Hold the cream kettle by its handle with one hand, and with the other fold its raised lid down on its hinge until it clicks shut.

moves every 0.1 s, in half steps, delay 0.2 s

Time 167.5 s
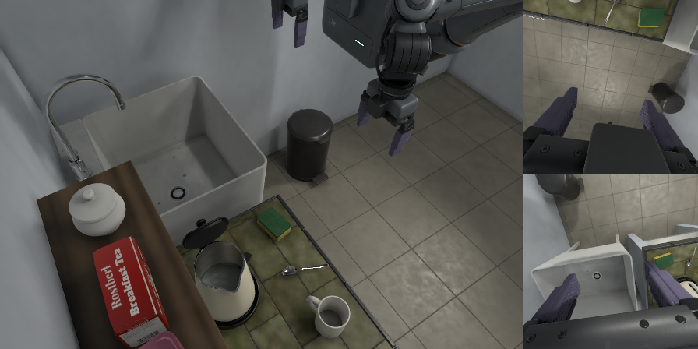C552 R516648487500600500552500414094e507568566 L562655398500600500448500586094e633580425

hold
B503504500
B510515500
B519528499
B525537499
B528541499
B526538500
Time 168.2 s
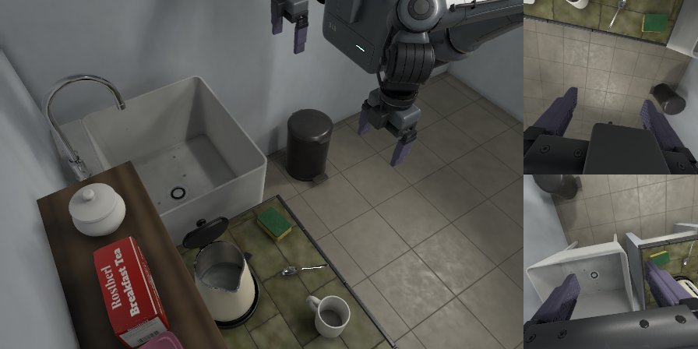C552 R515648477500600500552500414094e507568559 L562655388500600500448500586094e633580417

B520530500
B510518500
hold
hold
hold
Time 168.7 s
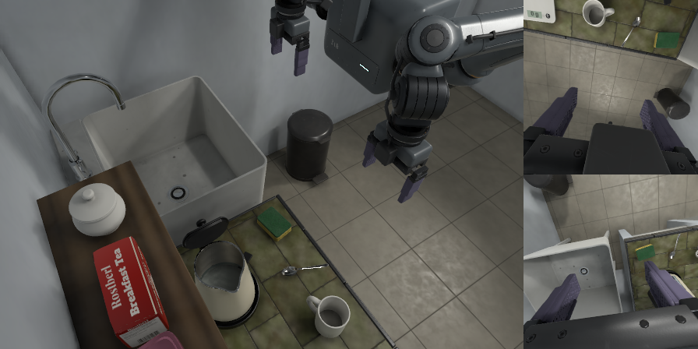C552 R515648457500600500552500414094e506568537 L561654368500600500448500586094e632580395

hold
hold
hold
hold
hold
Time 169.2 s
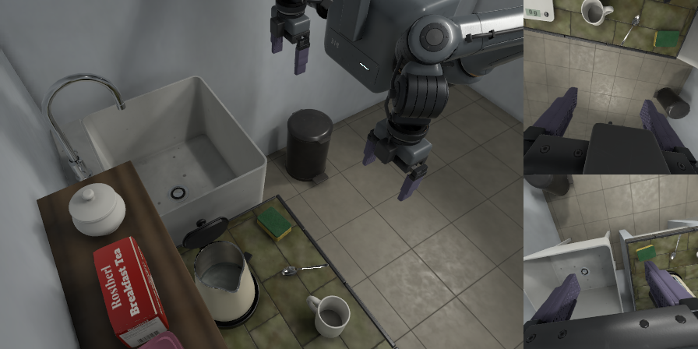C552 R515648458500600500552500414094e506568537 L561655369500600500448500586094e632580396

R493508493496506501460 L490502502498504502460
R485518484494514499500 L478506503497510507460
R478528477489520498500 L468510505493514509460
R471534470485526496500 L460510504491518509500
R466540467485530496500 L454512505490520512500
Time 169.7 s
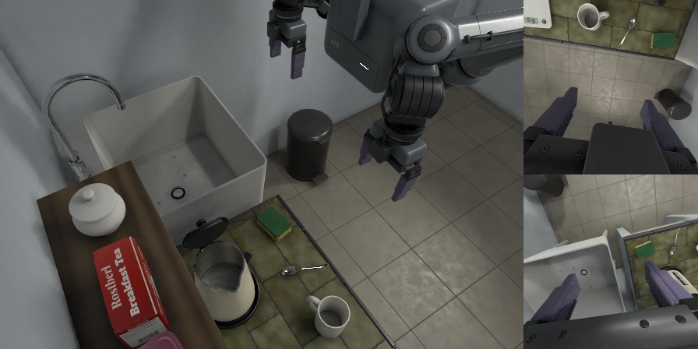C552 R513650456500600497545497411094e504569537 L558656369497600498453500588094e632580395

R464542465483530497500 L451512508490522514468
R464542463483530495500 L451512508490522514500
R464542465483530493500 L451512508488522512500e491514479
R464542465483530493500 L451512508488522512500e487520472
R464542465484530490500 L451512508488522512500e484514478
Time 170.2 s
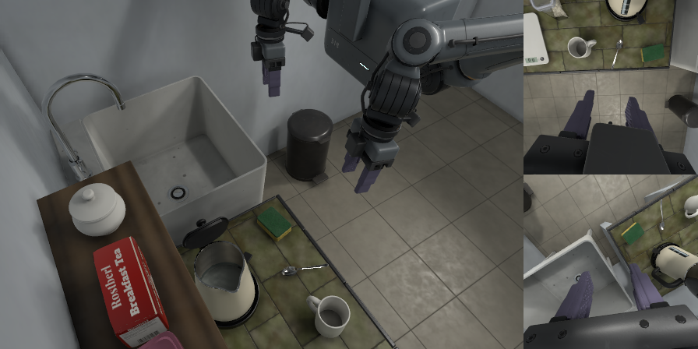C552 R503662446502598481518481403054e491577534 L545659371485598490471505596048e630582392

R464540463484530488500 L450512506485522510500
R464540463482530489500 L450512506485522510500
R462540466482530489500 L451512508485522510500
R464540465484530488500 L453512508485520510500
R464542463486530486500 L451512508484520511500
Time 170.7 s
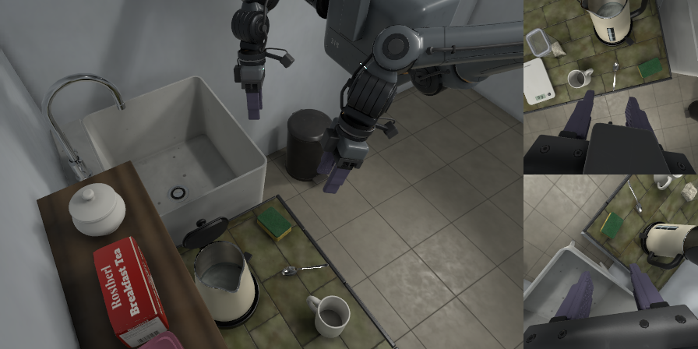C552 R492675435504593464484465408054e477591533 L529663374471594481493518598048e624584387

R466542463484528486500 L450512506483520509500e471506486
R464540463483528484500 L452510506483520509500e470514478
R464540465483528482500 L452510506483520509500e469508487
R466540465483526482500 L450512506481520509500e467500495
R466540465485526482500 L450514506481520507500e464506490
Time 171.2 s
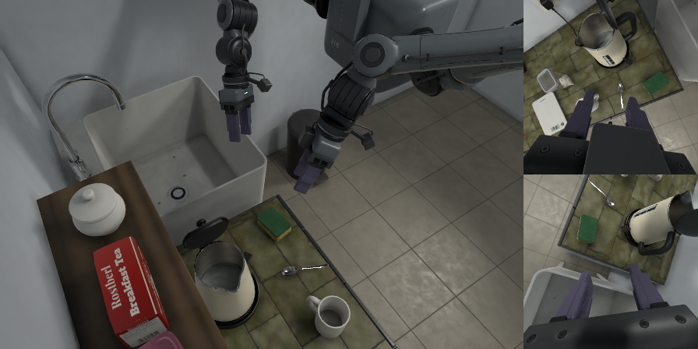C552 R483685426505587451456457421054e470601532 L517666375460588474508532594048e617585384

R464538463485526482500 L452512506481518507500e463514482
R465540461485526480500 L452510504481518507500e462518480
R468540463484524478500 L452512504481518507500e460520480
R468540463484524478500 L452514504479518507500e461522482
R468540463484524478500 L452512504479516507500e459524484
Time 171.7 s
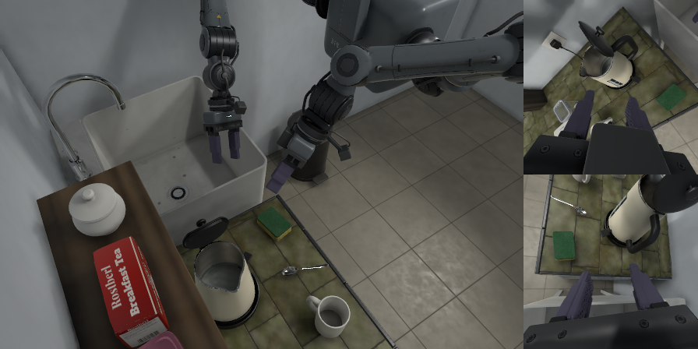C552 R472697414506577436429459444054e462620530 L502669377447578466523551583048e604589379

R470540462484522478500 L452512504479516505500e459526482
R469538460484520476500 L452514502479516505500e457526485
R469538458484520474500 L451514500479516505500e459528486
R469538458484520474500 L453514499477516506500e459530486
R473538460486520474500 L455514497477514506500e460524492
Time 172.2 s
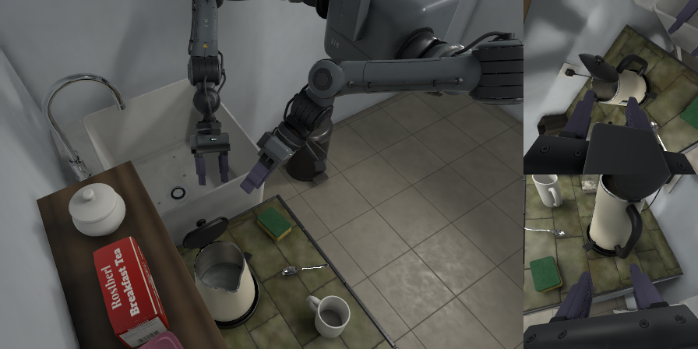C552 R464707404508566425412469464054e460634528 L489673377439568461531567568048e594594376

R475538457486520474500 L455516495477514506500e463526494
R479538455486518474500 L454516493476514504500e466532489
R483532458486516476500 L460514492478512503500e470528493
R490526463489512480500 L468512489482508503500
R495518470492508485500 L478512491486506502500
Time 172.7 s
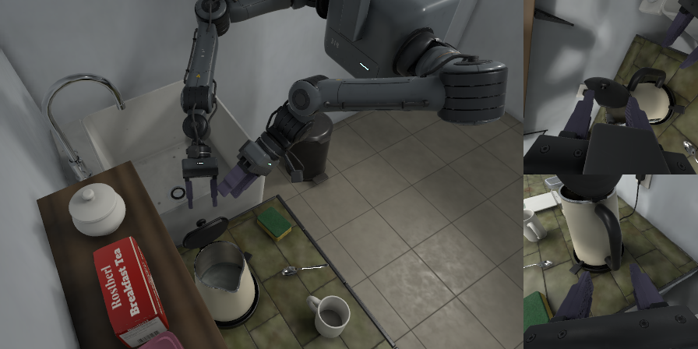C552 R457718392508553416402490484054e461653522 L476677376430556456536581546048e583602373

R498510478494506489500 L485508492490504504500
R500506488497504494500 L493504495496502503500
hold
L500500500
hold
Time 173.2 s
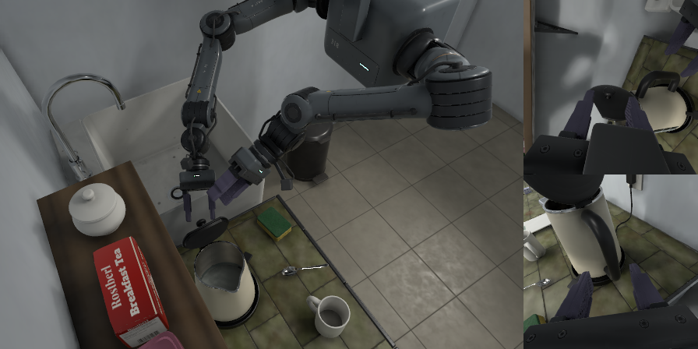C552 R456722386508547412400500491054e465662517 L472679374427550454536586537048e579605373

hold
hold
R500514474 L495510483
R499528445 L487520468
R505536430 L480524463
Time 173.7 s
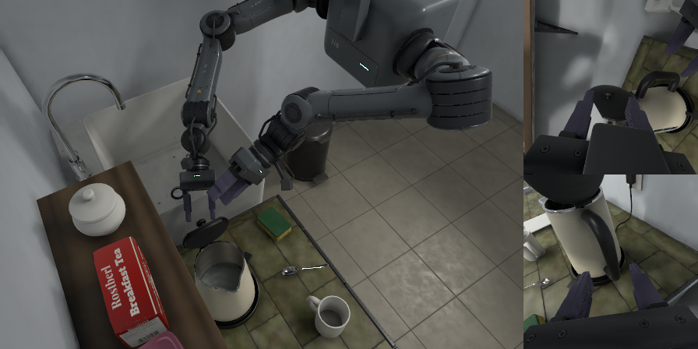C552 R455722386508547412400500491054e465662517 L471679374427550454536586537048e579605373

R505534432 L471524468498502500500
R504528449498502500500 L464528475
R503520467498502500460 L464526477
R501510484500500500460 L473518484
R501502494500500500460 L484512490
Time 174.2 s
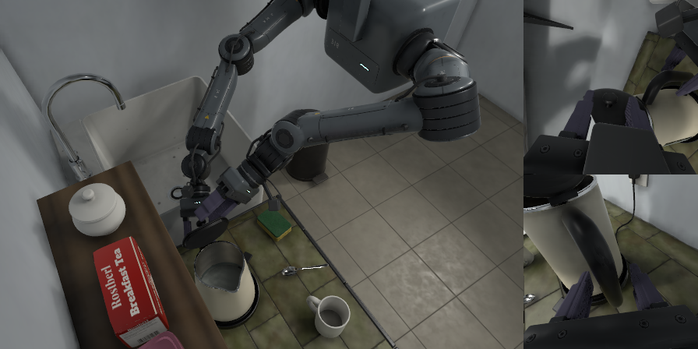C552 R457731369508546412400500491054e479670497 L464687365427550454537586536048e576610372

R498500500500500500460 L493506495
R500500502500500500466 L498502498
hold
L500500502500500500460
L500500502500500500460
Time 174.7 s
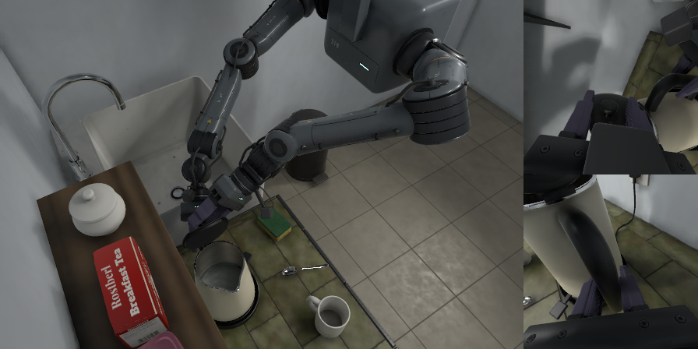C552 R457732368508546412400499491027e483671494 L460689363427550454536586536048e572612372

L500500500500500500460
hold
hold
L500500500500500500468
hold
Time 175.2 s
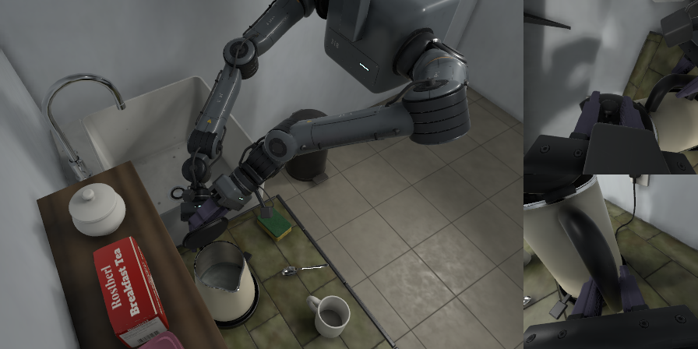C552 R457732368508546412400499491027e483671494 L460689363427550454536586536025e572612372

hold
hold
hold
hold
hold
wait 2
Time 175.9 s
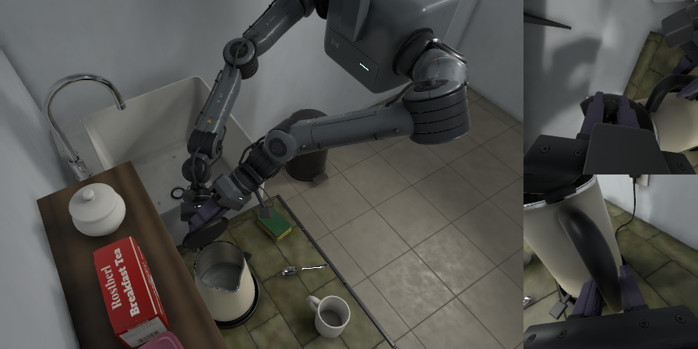C552 R457732368508546412400499491027e483671494 L460689363427550454536586536023e572612372

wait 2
L505500495509498503500
L508500489517496507500
R500500502 L512500484524494512500
L513500480531494515500
L515502477533492515500
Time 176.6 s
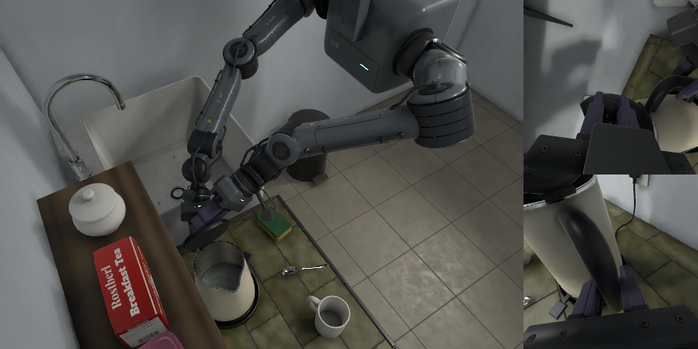C552 R457732368508546412400499491027e483671494 L461688361426550456533585542023e575613371

L515504477533492515500e538514484
L515506477532492513500e533506489
L515508477532492513500e527500494
L515510477534492511500e523502494
L515512477534492511500e522500496
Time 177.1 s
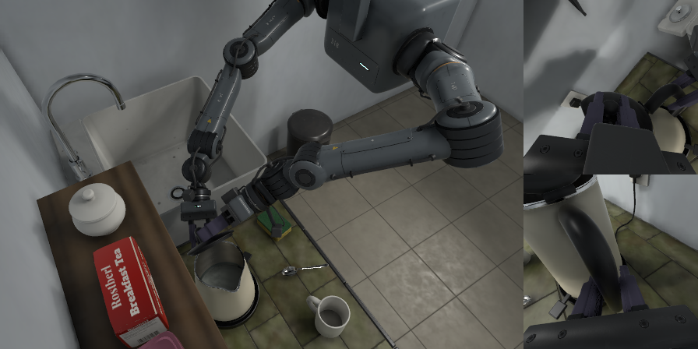C552 R457732368508547412400499491027e483671494 L465689356419550468517571568023e587618365

L515514477534494511500e514500498
L515514477534494511500e512500498
L513516480532494509500e510506496
L513518480532496509500e506506497
L513522480534496509500e504510497
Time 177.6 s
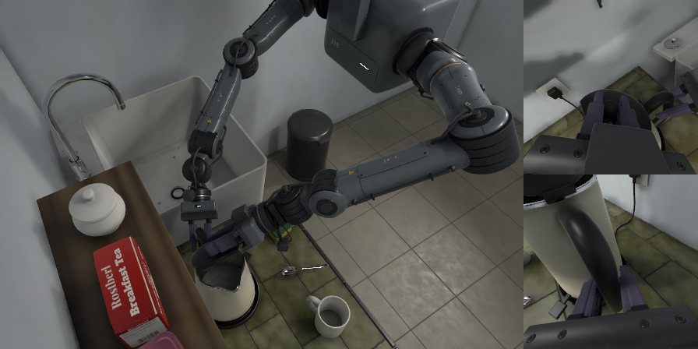C552 R457732368507547412400499491027e483671494 L468692350414547481505545589023e593620363

L511524482534496509500e500510498
L511524482534498509500e495516497
L510526484532498507500e491516497
L508524489521498505500e488508500
L509524491512498500500e488506500
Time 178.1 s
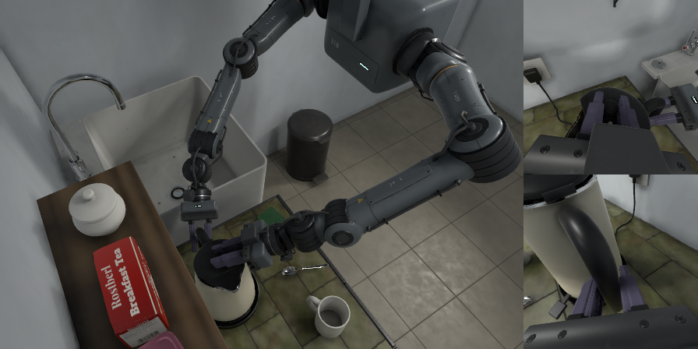C552 R457732368507547412400499491027e483671494 L470698347408540494499512599023e594625362

L507524495e488500502
L508526497e484498503
L508530497e486500502
L508534499e488502502
hold
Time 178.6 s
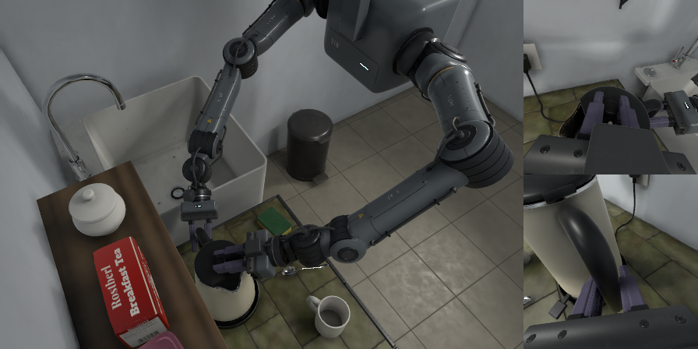C552 R457732368507547412400499491027e483670494 L471701345406535499499498600023e591627362

hold
hold
L506516499
R500498502499500496521 L504504497494498491519
L504502497
